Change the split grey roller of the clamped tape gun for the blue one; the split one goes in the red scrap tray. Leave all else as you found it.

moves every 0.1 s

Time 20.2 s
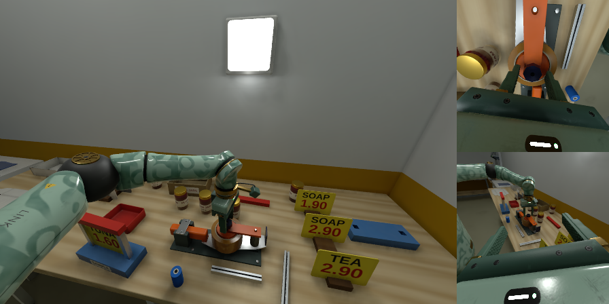C525 R583551283424514563558473577110e619594198 L499610346500600500453500412050e435542314

L500500500501555500500
L500500499501555500500
L500501499500552500500
L500502500500539500500
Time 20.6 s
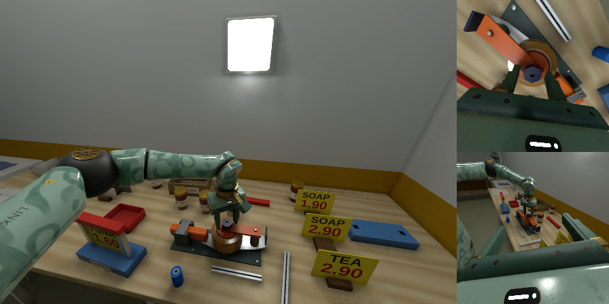C525 R583551283424514563558473577110e619594198 L499611346500600500404500471050e435539314

L500502500500524500500
L499501499500512500500
hold
hold
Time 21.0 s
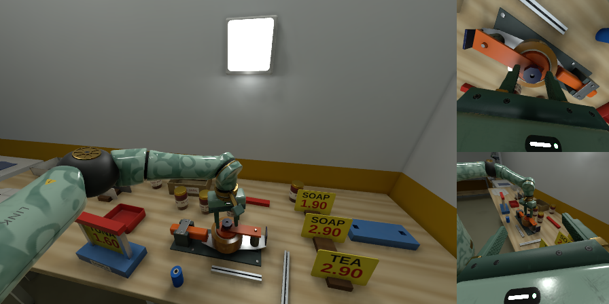C525 R583551283424514563558473577110e619594198 L499611345500600500401500486050e435539314

L500499500500499500460
L500499500500499500460
L500500500500500500460
L499500499500500500490
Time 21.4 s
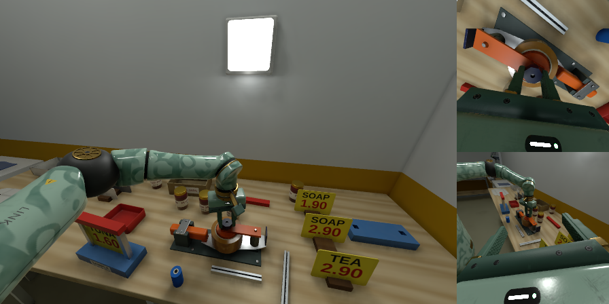C525 R583551283424514563558473577110e619594198 L499611346500600500401500486032e436539314

L499500500500496500490
L499500500500478500490
L499500500500459500500
L499500500500450500500e498509501
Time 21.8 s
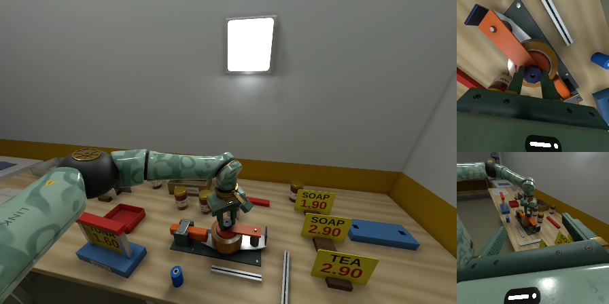C525 R583551283424514563558473577110e619594198 L499611346500600500415500447032e435539314

L499500500499448500500
L499500500499447500500
L499500500499447500500
L499500500499448500500
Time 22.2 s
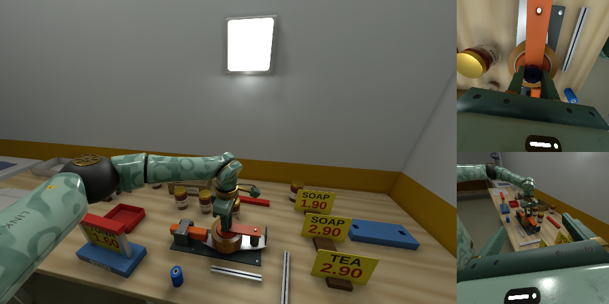C525 R583551283424514563558473576110e619594198 L499611346500600501478501402032e434543314

L499499499499447500500
L498499499499449499500
L498499499499449499500
L498499499498447499500
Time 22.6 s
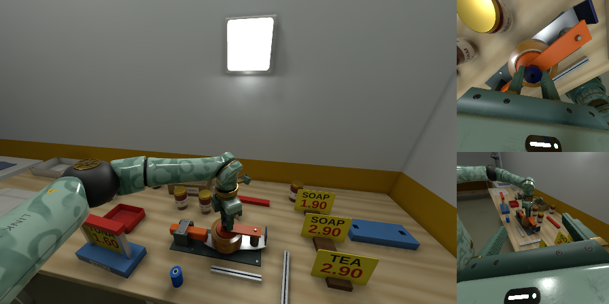C525 R583551283424514563558473577110e619594198 L499611346499600501553501415032e434545314

L499499499498448499500
L499499499499448499500
L499499499499447499500
L498499499499447498500e498513500
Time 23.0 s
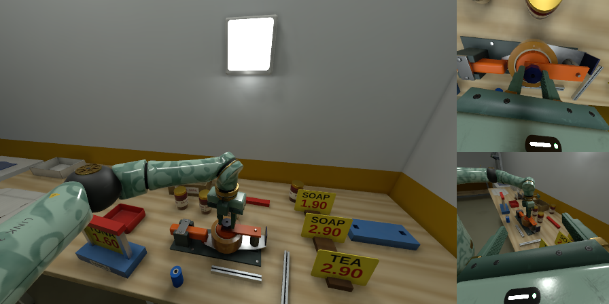C525 R583551283424514563558473577110e619594198 L499611345499600501597502478032e434548314

L498499499499448498500
L498499500499448498500
L499499500499448498500
L499499500499448498500
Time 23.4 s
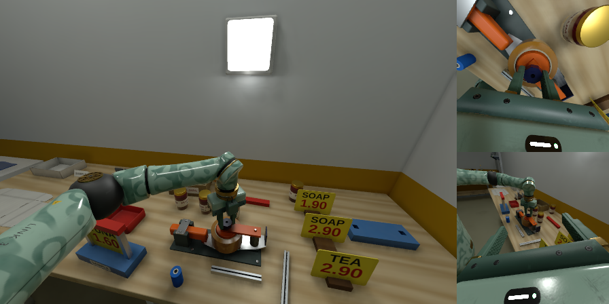C525 R583551283424514563558473577110e619594198 L499611346498600500585501553032e434553314

L499499500500448498500
L499499500500448498500
L499499500500447498500
L498499500500448498500
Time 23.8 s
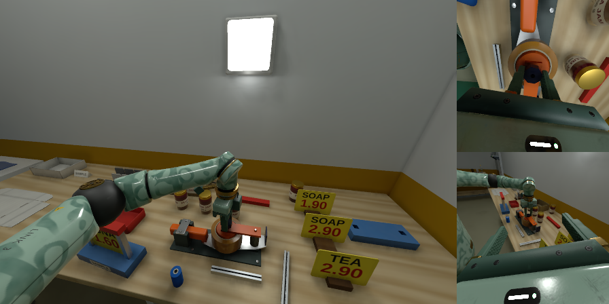C525 R583551283424514563558473577110e619594198 L499611345499600500522501597032e434557314

L498499501500452499500
L499499501500470499500
L499499501501488499500
hold
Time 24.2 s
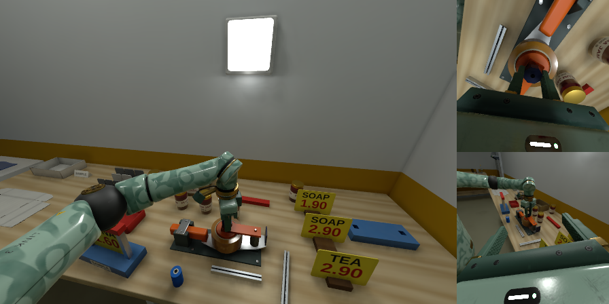C525 R583551283424514563558473577110e619594198 L499611345499600500485500599032e434560313

hold
L498499501501501499518
hold
hold
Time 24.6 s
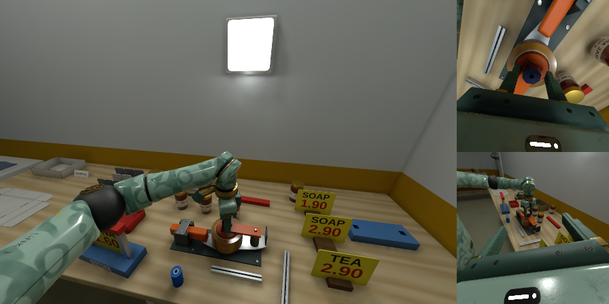C525 R583551283424514563558473577110e619594198 L499611346500600500486500599050e434560313

hold
L501499499500504500500
L501499499500523500500
L500499500500544500500e499494501
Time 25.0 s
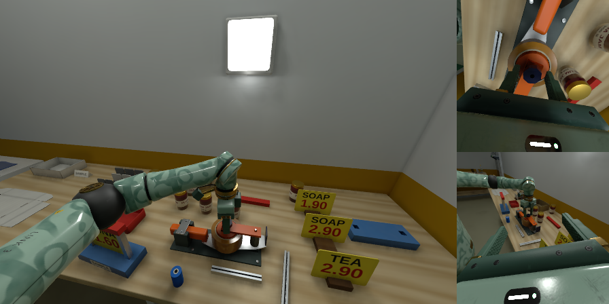C525 R583551283424514563558473577110e619594198 L499611345500600500510500600050e434559313

L500498500501553500500
L500498500501555500500
L500498499500555500500
L500498499500554500500
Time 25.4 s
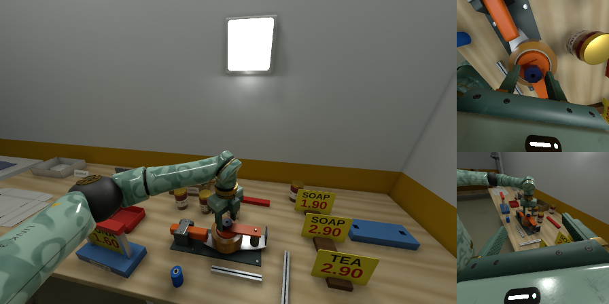C525 R583551283424514563558473577110e619594198 L499610345500600500579500561050e433554314

L500498499501555500500
L500498499501556500500
L500499500500556500500
L500500500500555500500
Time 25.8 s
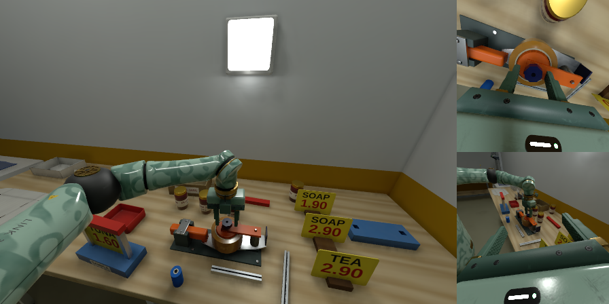C525 R583551283424514563558473577110e619594198 L499610346500600500598500482050e433549314

L500499499501555500500
L500499499501555500500
L500499500500555500500
L500500500500555500500
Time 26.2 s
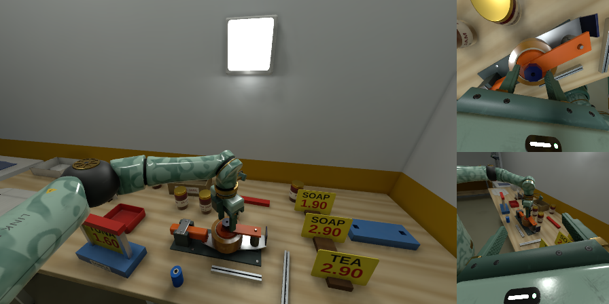C525 R583551283424514563558473577110e619594198 L499610346500600500553500415050e434545314

L500500499500555499500
L500499499501556499500
L500499500501554500500
L500500499500555500500
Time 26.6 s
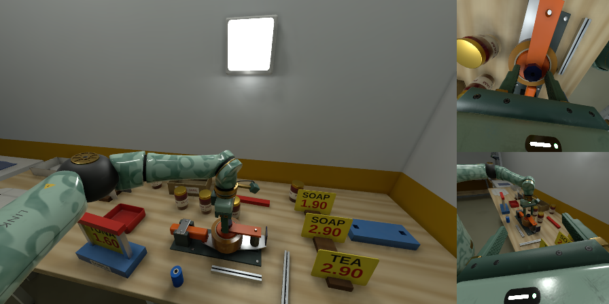C525 R583551283424514563558473577110e619594198 L499610346500600500473500404050e434542314

L500500499500556500500
L500500499501555500500
L500500500501555500500
L500500500501552500500
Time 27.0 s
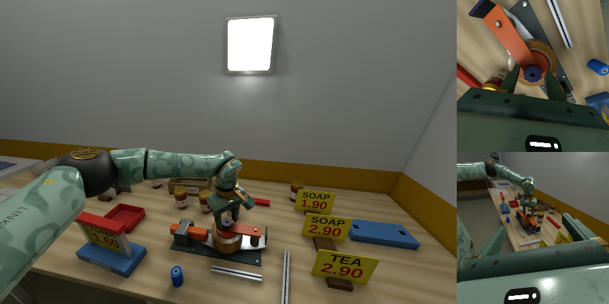C525 R583551283424514563558473577110e619594198 L499610346500600500411500455050e435539314

L499501499500540500500
L499502499500525500500
L500501500500512500500
L500500500
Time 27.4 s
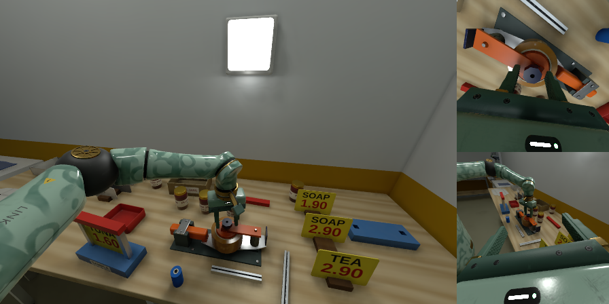C525 R583551283424514563558473577110e619594198 L499611345500600500401500486050e435538314

hold
L499500500500499500460
L500500500500500500460
L500499499500500500464
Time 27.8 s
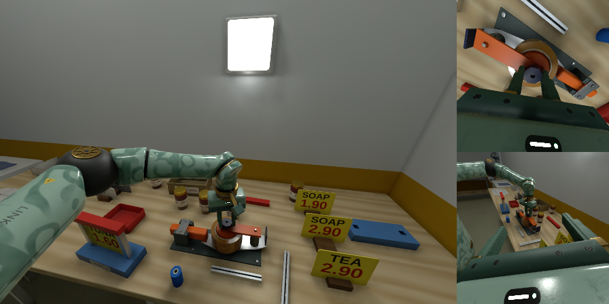C525 R583551283424514563558473577110e619594198 L499611346500600500401500486032e435538314

hold
L499499499500496500500
L499499499500478500500e497506500
L499499499499459500500
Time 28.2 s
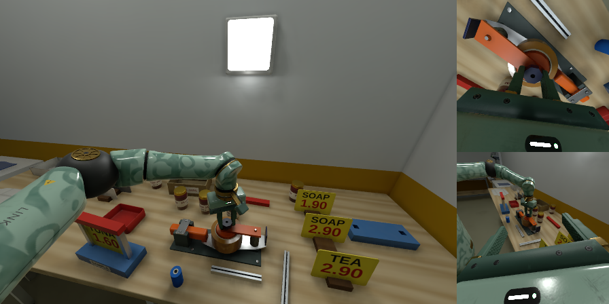C525 R583551283424514563558473577110e619594198 L499611345500600500407500464032e435539314

L499499499499449500500
L499499499499448500500
L499499499499448500500
L499499499499447500500
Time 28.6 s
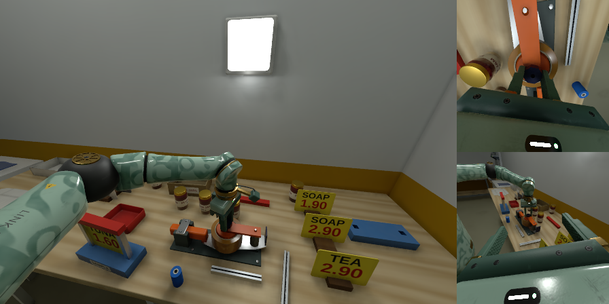C525 R583551283424514563558473577110e619594198 L499611346500600501459501409032e434542314

L499499499499447500500
L499499499499448499500
L499499499498448499500
L499499499498447499500
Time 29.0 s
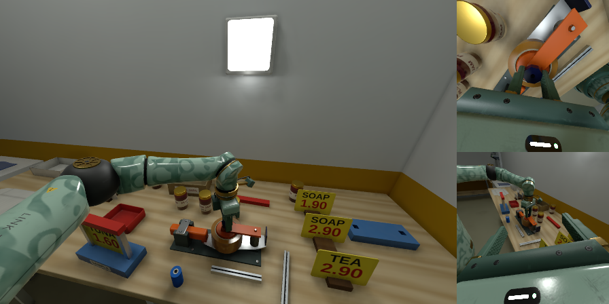C525 R583551283424514563558473577110e619594198 L499611346499600501535501406032e434544314

L499499499498448499500
L499499499498447499500
L499499499499447499500
L499499499499448499500e496512499
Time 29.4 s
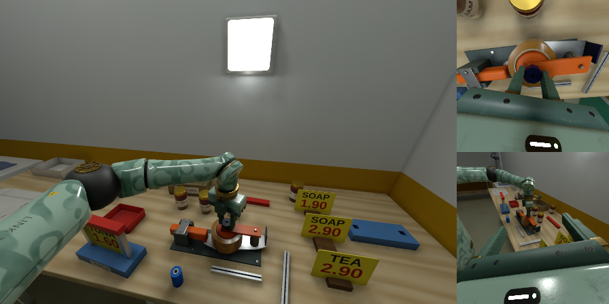C525 R583551283424514563558473577110e619594198 L499611345499600501591502458032e434547314

L499499500499448498500
L499499500499447498500
L499499500499447498500
L499499500499447498500
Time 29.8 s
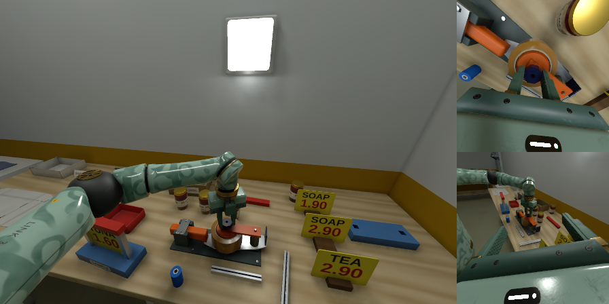C525 R583551283424514563558473577110e619594198 L499611345498600501593501536032e434551314

L499499500499448498500
L499499500500448498500
L499499500500448498500
L499499500500449498500
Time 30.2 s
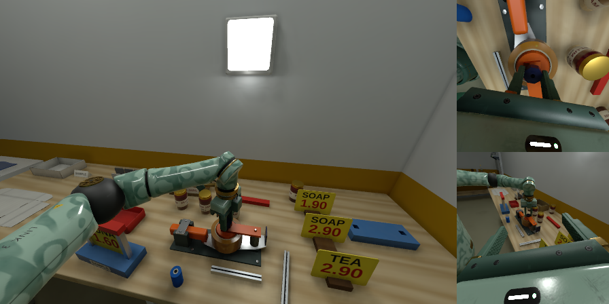C525 R583551283424514563558473577110e619594198 L499611345499600500541501591032e434555314

L498499500500448498500
L498499501500451498500
L498499501500469499500
hold
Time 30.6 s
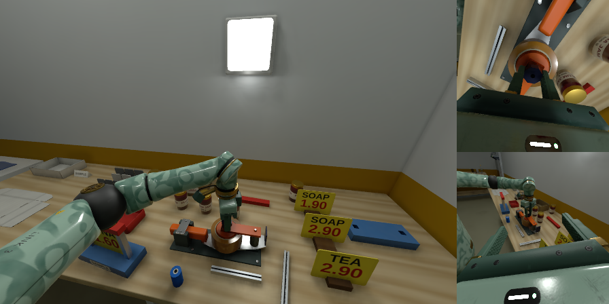C525 R583551283424514563558473577110e619594198 L499611345499600499486500599032e434559313

L498499501501498499500
hold
hold
L498499501501500499518
hold
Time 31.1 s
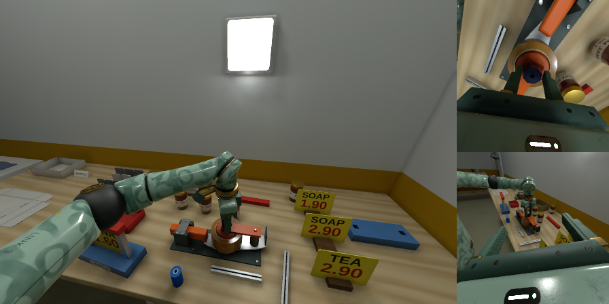C525 R583551283424514563558473577110e619594198 L499611346499600500485500599050e434559313

hold
hold
L501499499500505500500
L501499499500524500500
